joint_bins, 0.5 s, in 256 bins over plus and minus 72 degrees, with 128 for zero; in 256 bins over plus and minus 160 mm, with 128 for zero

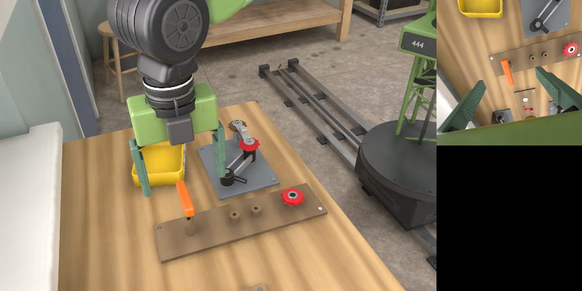R joints -2 61 45 0 74 114, 1139 45 135, 0 0 -100, -93 38 0, 104. Torso joints 520. Camera 1354 425 517, -48 -64 -60, -77 64 -7

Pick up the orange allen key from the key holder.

128 130 130 128 125 128 155 128
